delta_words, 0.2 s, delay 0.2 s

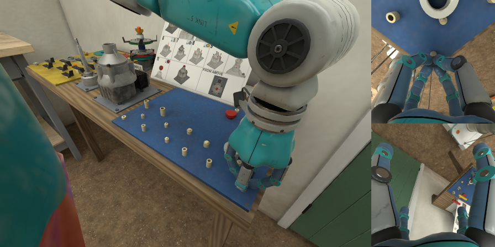R 394 -213 -61, 0 100 0, -68 0 73, 126, tips 0 -73 123, 72 0 123, 0 72 123, -72 0 123. L 105 245 165, 1 100 1, 62 -1 78, 6, tips 0 9 123, 10 0 123, 0 -10 122, -11 0 123. Base. Head 47 37. Camera 1088, 0 61 79, 100 0 0

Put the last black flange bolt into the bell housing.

R right 0 tipaway 0 L left 28 up 21 away 37 close 6t500493497i492500496m500507496r509500495 B500500500 E500500
